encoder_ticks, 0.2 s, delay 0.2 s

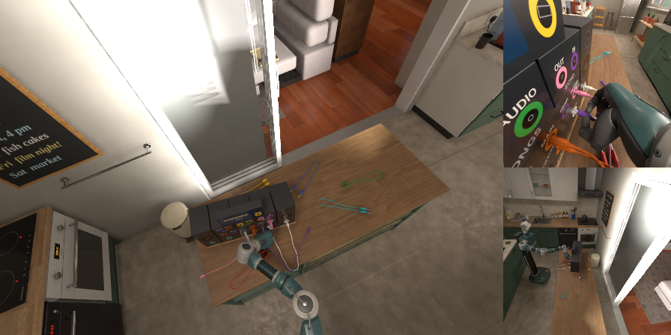R joints 85 9 -93 54 -139 90 -35, 764 -83 985, 53 3 -85, 7 -100 1, 1, tips 18 34 107, 19 55 109, 6 45 63, -10 43 56, -22 42 51. Torso joints 709. Base. Camera 400 -139 2213, 54 4 -84, -14 -98 -14
3015,2145,987,2657,461,3076,1645,1,18,34,107,19,55,109,6,45,63,-10,43,56,-22,42,51,709,0,0,2048

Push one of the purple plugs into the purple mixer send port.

3018,2139,994,2629,495,3068,1568,0,19,41,103,20,48,105,6,45,63,-11,44,56,-21,41,52,709,0,0,2048
